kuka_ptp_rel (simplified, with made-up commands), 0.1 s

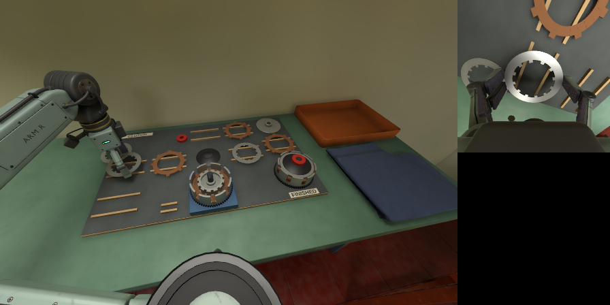R joints -83 103 80 101 -105 -97 46, 651 247 898, 0 0 -100, -92 -39 0, 102. Torso joints 581. Base. Camera 236 -15 1313, 69 -13 -71, -18 -98 0

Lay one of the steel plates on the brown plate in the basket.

PTP_REL {A1 -0.37, A2 0.77, A3 -1.34, A4 2.80, A5 -1.52, A6 -0.15, A7 -2.83}
GRIP(96.0)
